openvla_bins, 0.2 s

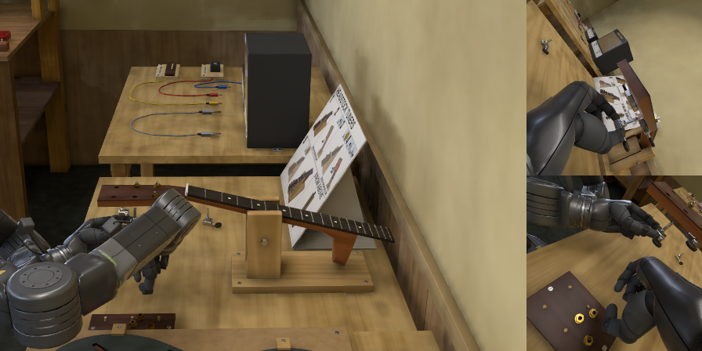R -229 211 1521, -13 93 35, -38 -37 85, 10, tips 17 29 106, 18 65 107, 6 43 74, -10 40 66, -21 40 59. L -269 98 1630, 97 -24 -3, 7 38 -92, 4, tips 15 -34 124, 16 -61 125, 7 -45 63, -10 -42 56, -22 -42 51. Base. Camera 865, 2 -92 -39

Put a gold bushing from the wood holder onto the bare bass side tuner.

128 139 129 133 88 102 28 128 128 128 128 128 128 128 128 128 128 128 128 128 128 128 128 128 128 128 128 128 0 128 128 128 128 128 128 128 128 128 128 128 128 128 128 128 128 128 128
